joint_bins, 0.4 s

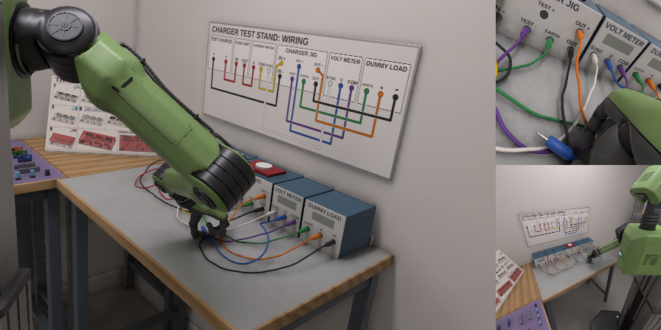R joints -37 52 122 -80 108, 283 -439 4, 9 -2 -100, 30 -95 5, 7, tips 17 31 106, 18 62 108, 6 44 74, -10 40 66. Torso joints 776. Base. Camera -720 -389 536, 94 -12 -31, -9 -99 11

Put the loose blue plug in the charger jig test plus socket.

132 122 124 129 121 19 128 128 128 128 128 128 128 128 128 128 128 128 128 128 128 128
